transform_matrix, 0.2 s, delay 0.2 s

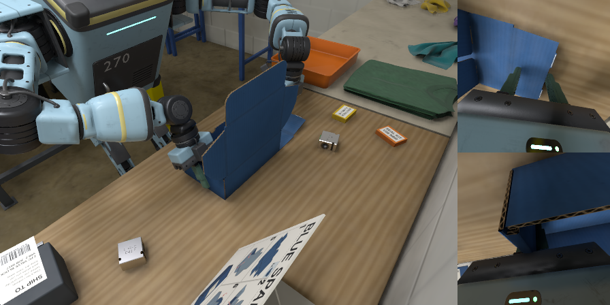R 551 -133 24, 44 -1 -90, 2 100 0, 9. L 546 246 33, -1 -13 -99, 2 99 -13, 51. Base. Camera 937 -479 595, -49 55 -68, 77 64 -4
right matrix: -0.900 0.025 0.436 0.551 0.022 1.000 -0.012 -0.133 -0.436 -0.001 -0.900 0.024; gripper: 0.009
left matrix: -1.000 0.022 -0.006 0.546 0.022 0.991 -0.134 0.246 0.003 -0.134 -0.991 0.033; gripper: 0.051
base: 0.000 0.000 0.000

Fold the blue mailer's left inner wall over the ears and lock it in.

right matrix: -0.891 0.023 0.454 0.553 0.017 1.000 -0.017 -0.136 -0.454 -0.007 -0.891 0.014; gripper: 0.000
left matrix: -1.000 0.027 -0.011 0.547 0.029 0.927 -0.375 0.231 0.001 -0.375 -0.927 0.062; gripper: 0.050
